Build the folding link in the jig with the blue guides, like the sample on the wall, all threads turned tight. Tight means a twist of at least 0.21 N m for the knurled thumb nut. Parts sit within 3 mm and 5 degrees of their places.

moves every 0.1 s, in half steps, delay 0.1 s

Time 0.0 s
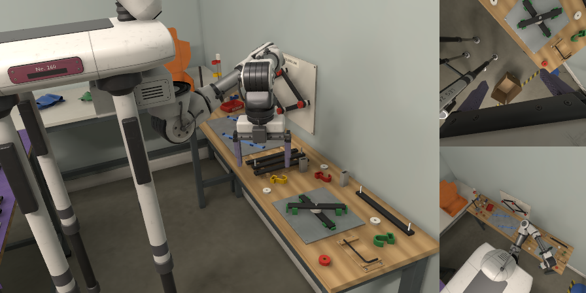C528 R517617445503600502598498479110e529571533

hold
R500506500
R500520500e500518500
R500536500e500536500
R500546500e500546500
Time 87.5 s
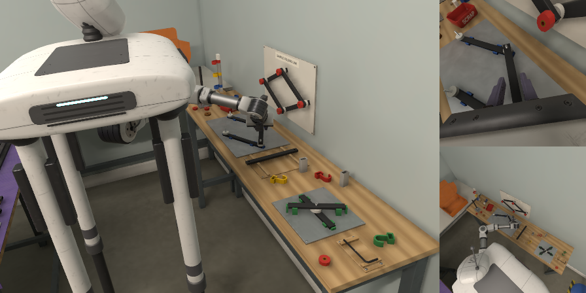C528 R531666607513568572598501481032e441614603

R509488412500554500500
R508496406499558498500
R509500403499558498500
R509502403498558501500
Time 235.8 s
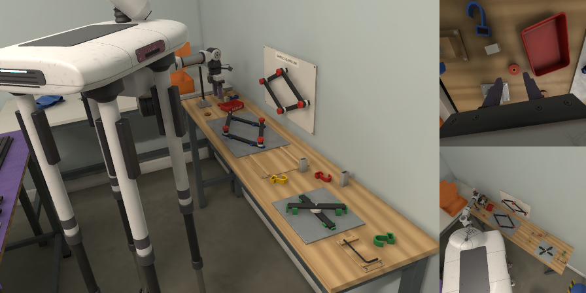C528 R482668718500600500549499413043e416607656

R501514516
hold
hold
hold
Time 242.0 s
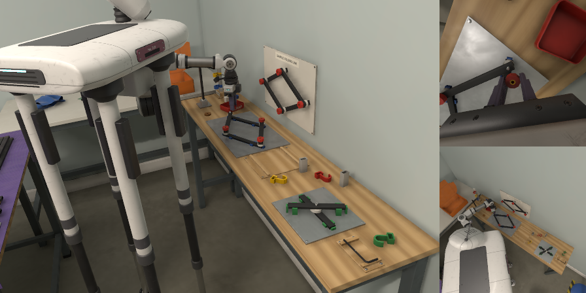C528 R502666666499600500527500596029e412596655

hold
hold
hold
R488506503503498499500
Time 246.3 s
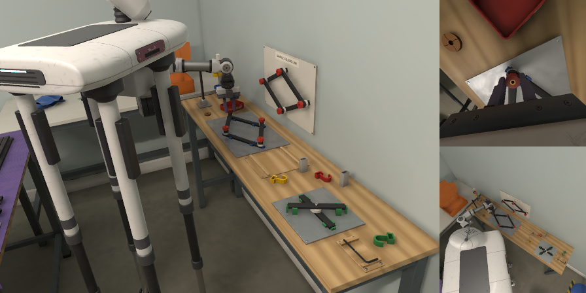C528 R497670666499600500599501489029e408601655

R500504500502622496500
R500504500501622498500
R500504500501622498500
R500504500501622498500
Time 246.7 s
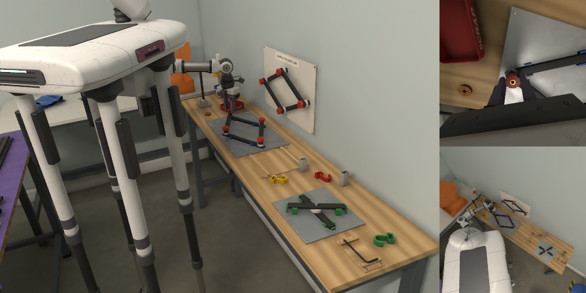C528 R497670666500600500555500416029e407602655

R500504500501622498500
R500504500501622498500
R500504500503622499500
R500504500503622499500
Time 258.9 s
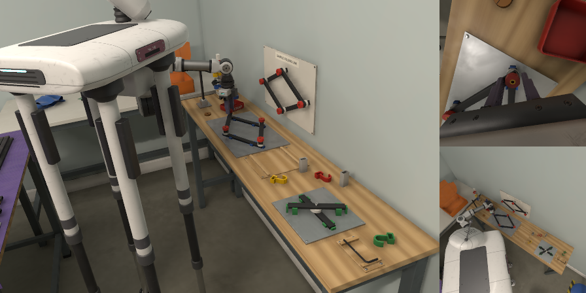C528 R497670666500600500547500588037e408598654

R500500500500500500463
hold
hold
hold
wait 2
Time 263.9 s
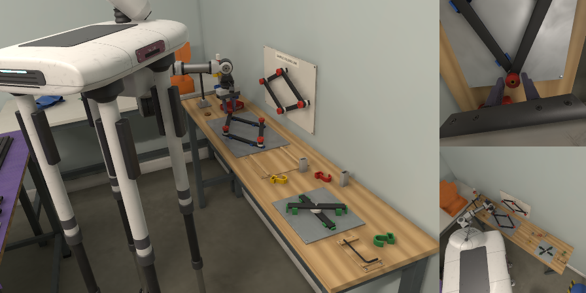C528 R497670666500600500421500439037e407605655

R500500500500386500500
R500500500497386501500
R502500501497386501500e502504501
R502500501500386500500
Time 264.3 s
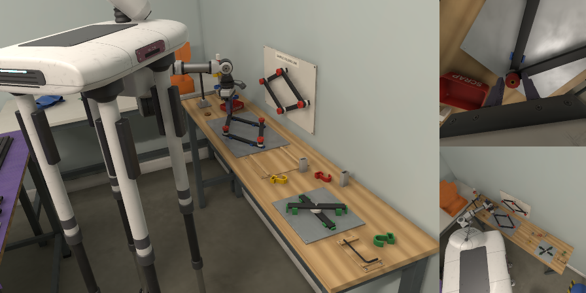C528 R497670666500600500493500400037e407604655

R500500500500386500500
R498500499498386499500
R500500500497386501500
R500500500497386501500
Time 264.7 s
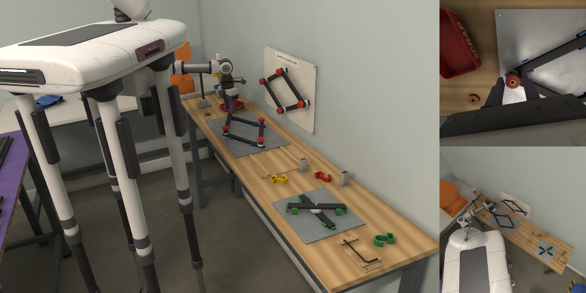C528 R497670666500600500569500428037e407603655

R500500500499386502500
R500500500499384502500
R501500498498384499500e498496499
R500500500498386499500
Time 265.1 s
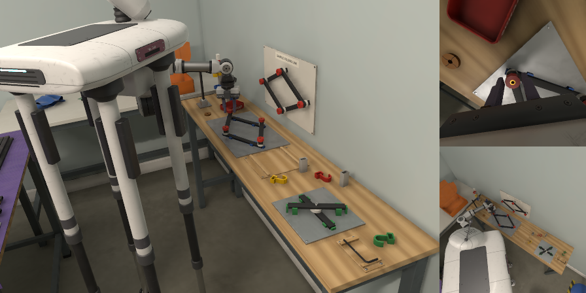C528 R497670666500600500600500504037e407601654

R500500500497386501500
R500498500499386502500e504492500
R500500500499394502500
R500500500500432500500
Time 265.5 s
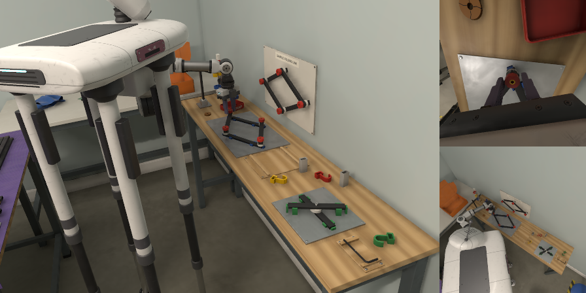C528 R497670666500600500564500577037e408600654

hold
hold
hold
R500500500500500500463
hold
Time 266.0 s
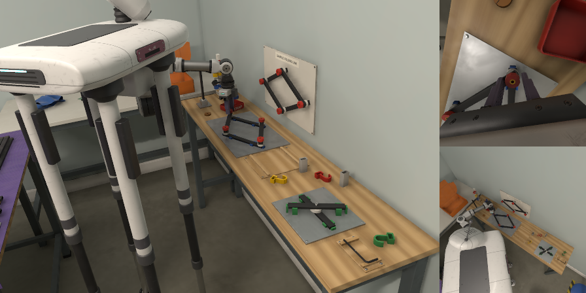C528 R497670666500600500547500588037e407599654

hold
hold
hold
hold
R500500500500526500500
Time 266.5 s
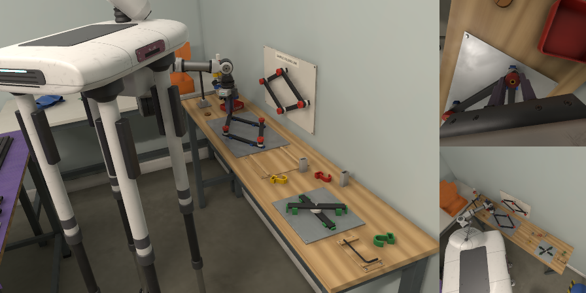C528 R497670666500600500547500588028e407599654

R500500500500570500500
R500500500500602500500
R500500500503614499500
R500500500503616499500
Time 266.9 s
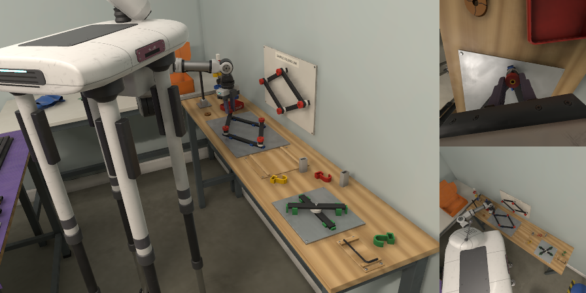C528 R497670666500600500586500551028e407601654

R499500502503614499500
R501500503501614498500
R501500503501616498500
R502500501502616496500
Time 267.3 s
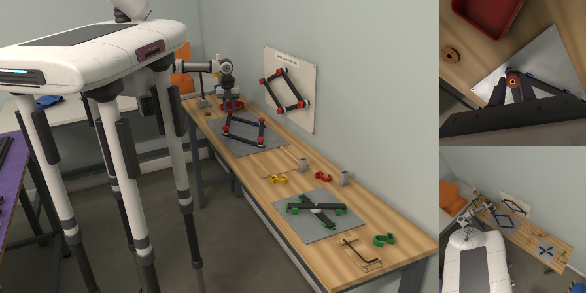C528 R497670666499600499595501470028e408602655

R502500501502614496500
R502500501502614496500
R502500501502616496500
R502500501501616498500
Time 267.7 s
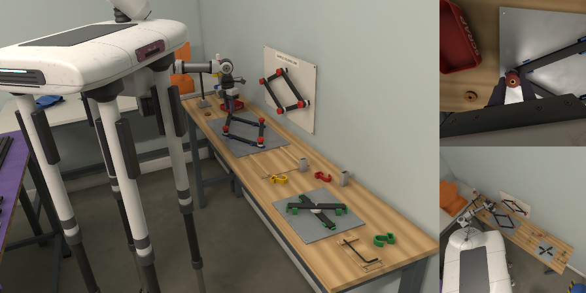C528 R497670666499600500541500409028e407603655

R502500501501614498500
R502500501501614498500
R502500501501616498500
R502500501501616498500
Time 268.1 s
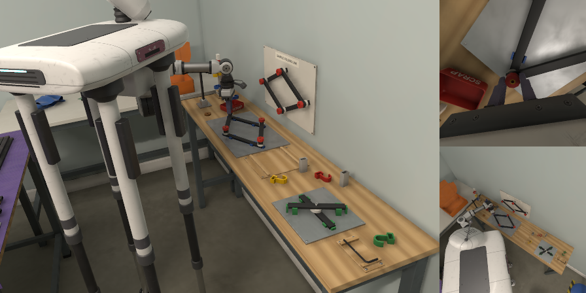C528 R497670666499600500459499409028e407604655

R501502498504616497500
R501502498504614497500
R501502498501614498500
R500500500501616498500
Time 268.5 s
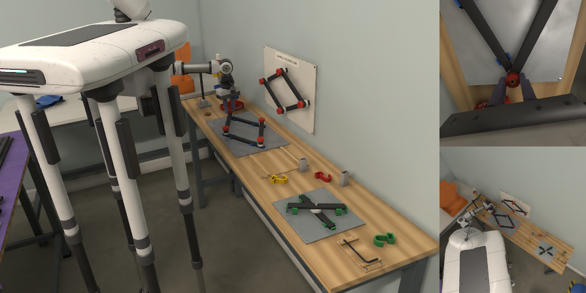C528 R497671666500600500404500471028e407605655

R500500500501616498500
R500502500503614499500
R500502500502614496500
R500502500501616498500
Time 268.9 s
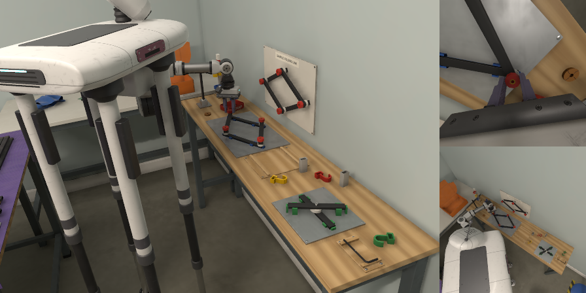C528 R497671666499600500415499552028e407606655

R500502500501616498500
R500502500501590498500
R500502500501544498500
R500502500500512500500
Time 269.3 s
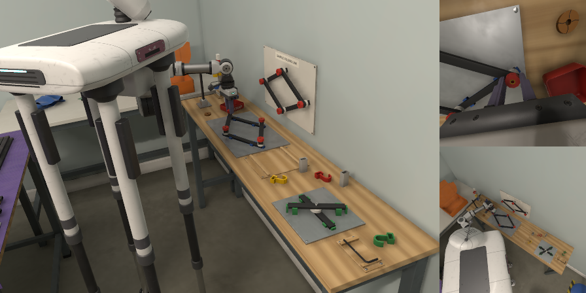C528 R497671666500600500470500595028e407606655

hold
hold
R500502500500496500510
R500502500500486500508e500506500
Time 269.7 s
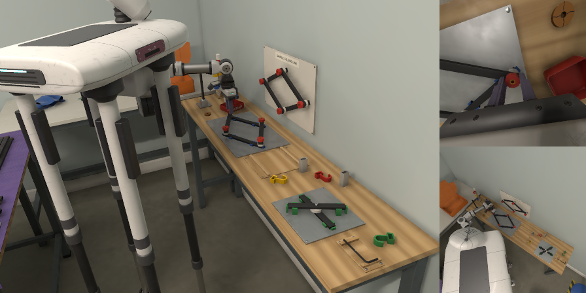C528 R497671666500600500471500596028e407606655

R500502500500448500500
R500502500498408499500
R500500500498388499500
R500498500497386501500e500498500
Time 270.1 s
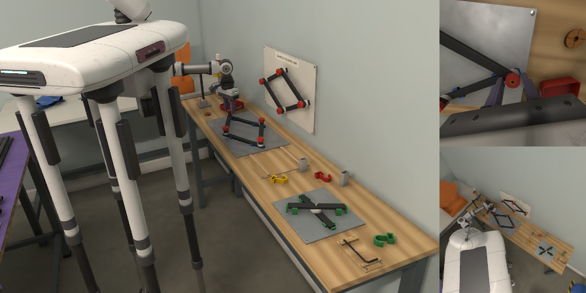C528 R497671666500600500424500565036e407606655

R500500500497386501500
R500500500497386501500
R500500500499386502500e502502501
R500500500499386502500
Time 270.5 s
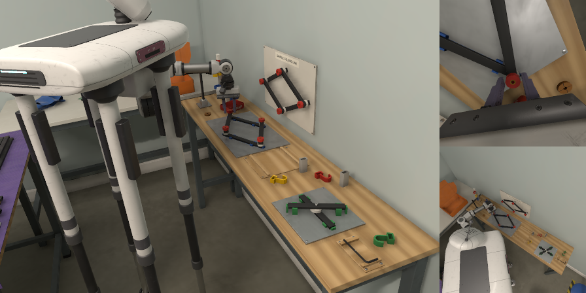C528 R497671666500600500401500487036e407606655

R500500500498386499500
R500500500498386499500
R500500500497386501500
R500500500497386501500
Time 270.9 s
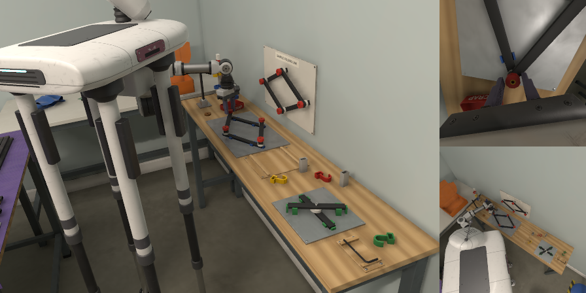C528 R497671666500600500443500418036e407605655

R500500500500386500500
R500500500500386500500e500500500
R500498500497384501500
R500500500497384501500
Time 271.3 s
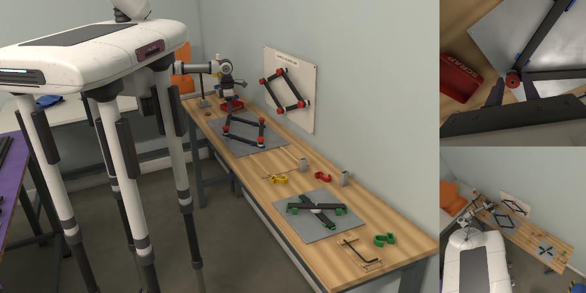C528 R497671666500600500524500403036e407604655

R502500501499386502500
R500500500500386500500
R500500500500386500500
R500500500497386501500e500500500
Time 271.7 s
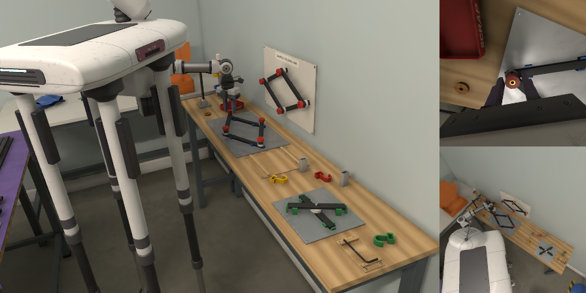C528 R497671666500600501588500453036e407602655

R500500500497386501500
R500500500498386499500
R500500500500386500500
R500500500497386501500
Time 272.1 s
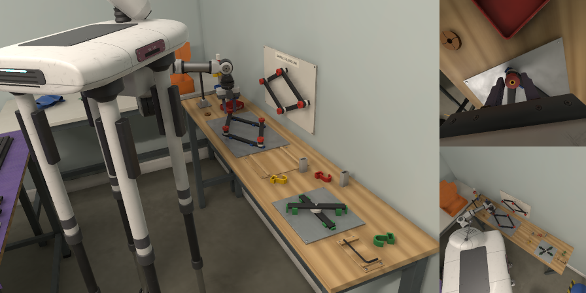C528 R497671666500600500594500535036e407601654

R500500500497386501500e500498500
R500500500499394502500
R500500500500432500500
R500500500500474500500
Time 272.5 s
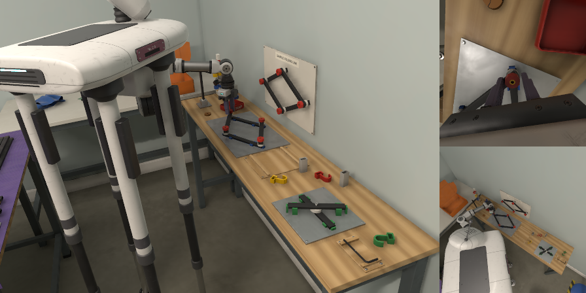C528 R497671666500600500549500587036e407600654

hold
hold
R500500500500500500463
hold
hold
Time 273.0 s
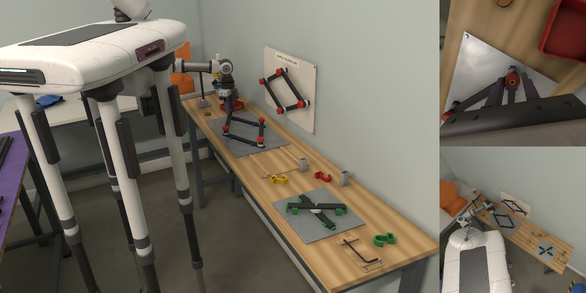C528 R497671666500600500547500588029e407600654

hold
R500500500500508500500
R500500500500548500500
R500500500501592498500
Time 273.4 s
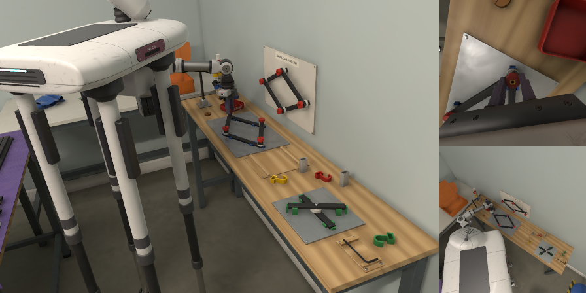C528 R497671666500600500559500581028e407600654

R500500500503612499500
R500500500503616499500
R500500500503616499500
R502500501503616499500
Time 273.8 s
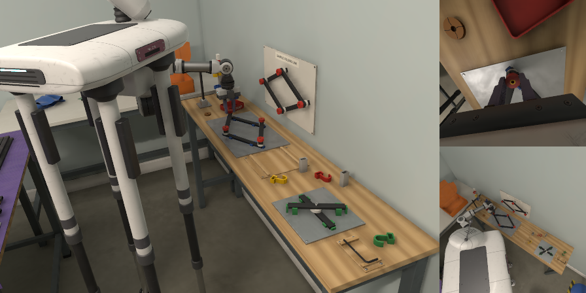C528 R497671666499600500599501510028e407602655

R502500501501616498500
R502500501501616498500
R500500500502616496500
R500500500502616496500
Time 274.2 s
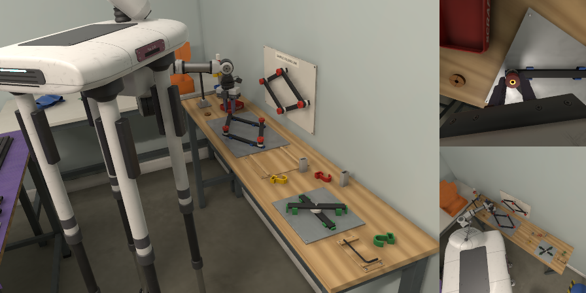C528 R497671666499600500573501432028e407603655

R500500500501616498500
R502500501501616498500
R502500501501616498500
R500500500501618498500e496514500
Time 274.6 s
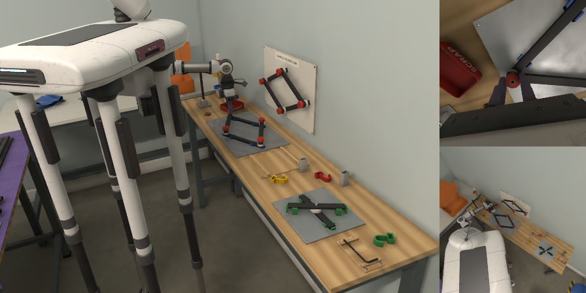C528 R497671666500600500497500400028e407604655

R500500500501618498500
R500500500503616499500
R500500500503616499500
R500500500503618499500
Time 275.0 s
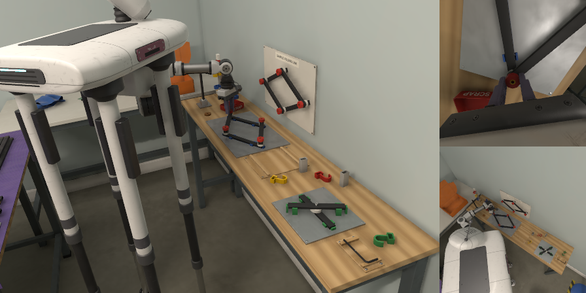C528 R497671666500600500423500437027e407606655

R500500500503618499500
R500500500503612499500
R501500498503574499500
hold
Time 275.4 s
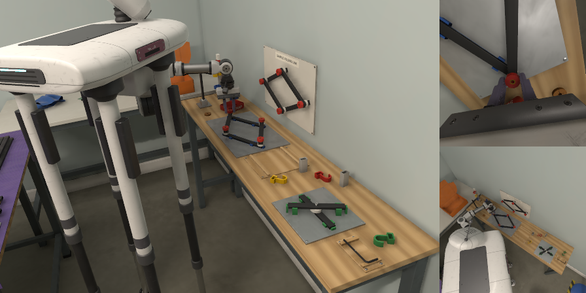C528 R497671666500600500400500502029e407606655

R500500500500508500500
hold
hold
R500500500500532500500
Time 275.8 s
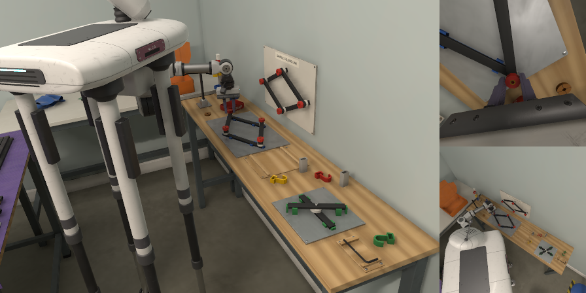C528 R497671666500600500400500505029e407606655

R500500500503564499500
R500500500503578499500
R500500500501572498500
R500500500500546500500
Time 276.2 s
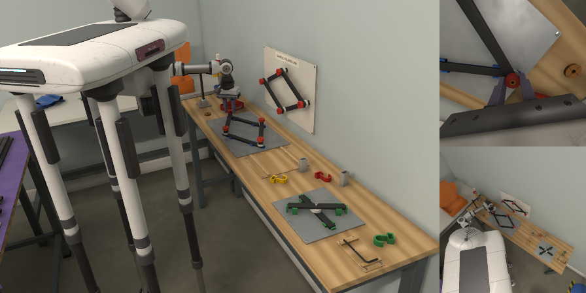C528 R497671666500600500414500551027e407606655

hold
hold
hold
R500500500501502498533
hold
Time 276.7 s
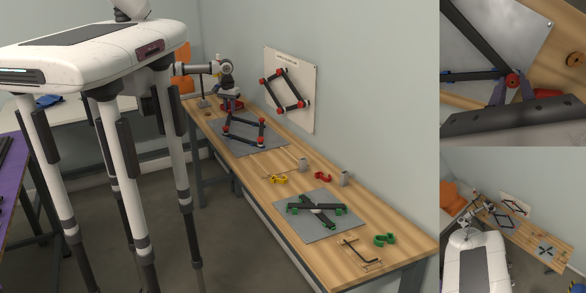C528 R497671666500600500418500557027e407606655

hold
hold
hold
hold
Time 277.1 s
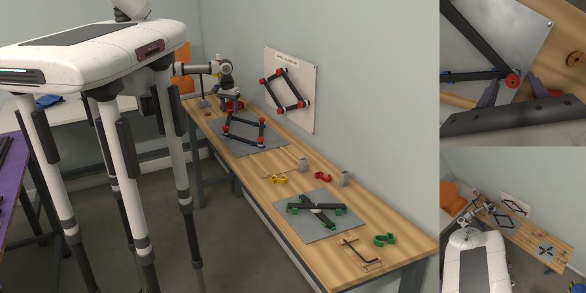C528 R497671666500600500418500558060e407606655

R498490499
R496468498
R490442497
R485420495
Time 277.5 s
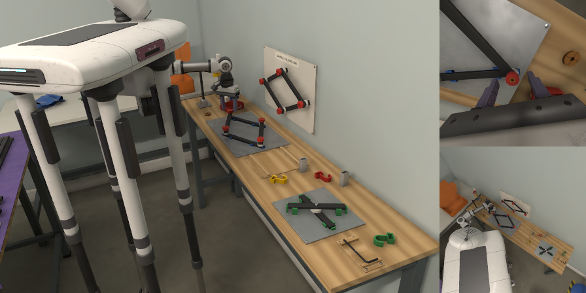C528 R496664666500600500418500558060e405603654

R476410491
R468408487
R459422485
R447442481499502502500
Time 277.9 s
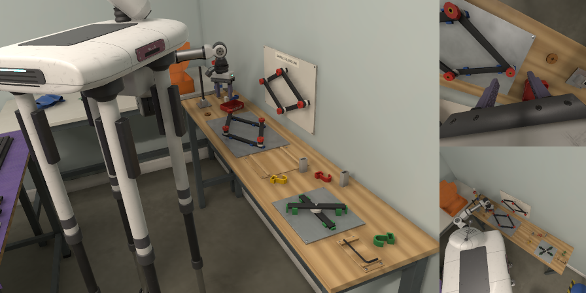C528 R490646664500600501418500557060e399593651

R449466482
R458484486
R475496492
R488500497
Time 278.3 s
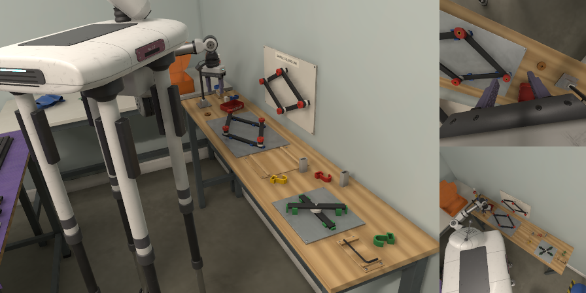C528 R481641661500600500419500558060e391591648

hold
hold
hold
hold
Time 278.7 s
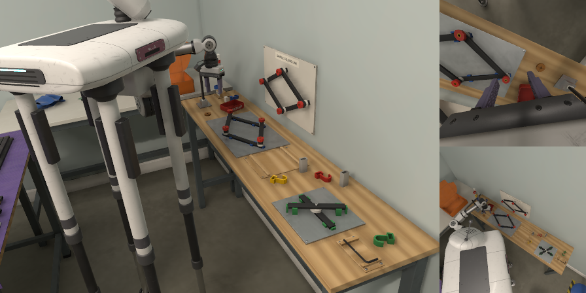C528 R480641661500600500419500558060e391591648

hold
hold
hold
hold
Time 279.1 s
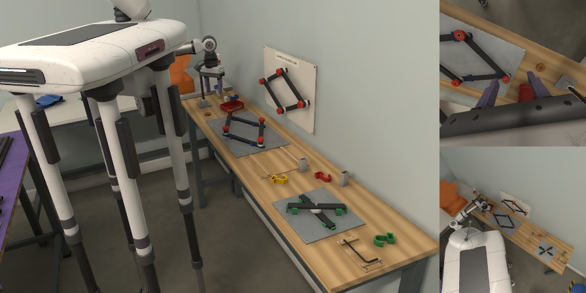C528 R480641661500600500419500558060e391591648

done
